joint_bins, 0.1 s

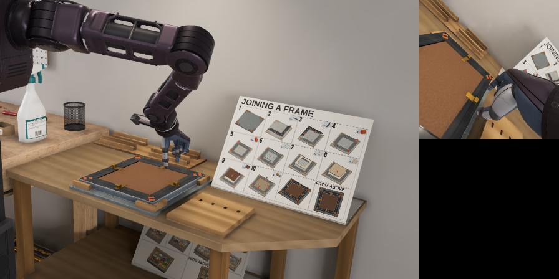R joints 67 86 -115 122 9 -43 94, 357 -352 102, 0 0 -100, 98 -22 0, 28, tips 13 11 104, 12 68 106, 5 36 62, -8 33 55, -18 32 50. Torso joints 831. Base. Camera -907 -792 585, 92 24 -29, 27 -96 6

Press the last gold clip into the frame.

135 133 137 137 148 122 107 92 128 128 128 128 128 128 128 128 128 128 128 128 128 128 128 128 128 128 128
